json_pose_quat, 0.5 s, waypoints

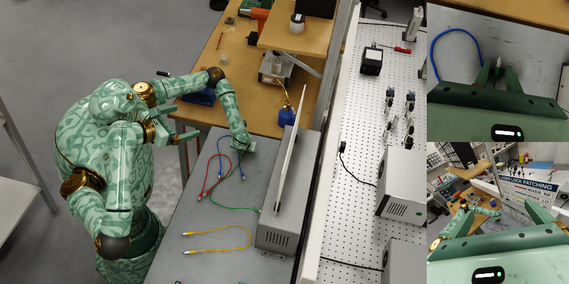R 367 -46 565, 54 79 -29, 81 -58 -8, 110. L 464 368 16, -1 51 -86, 100 -2 -2, 34. Base. Camera 752 -866 1475, -22 63 -75, 95 32 -1
{"right": {"position": [0.367, -0.046, 0.565], "rotation": [0.301, -0.725, -0.345, -0.514], "gripper": 0.110}, "left": {"position": [0.464, 0.368, 0.016], "rotation": [0.193, -0.689, -0.674, -0.182], "gripper": 0.034}, "base": [0.000, 0.000, 0.000]}

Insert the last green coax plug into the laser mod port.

{"right": {"position": [0.367, -0.047, 0.565]}, "left": {"position": [0.464, 0.368, 0.018], "gripper": 0.000}}
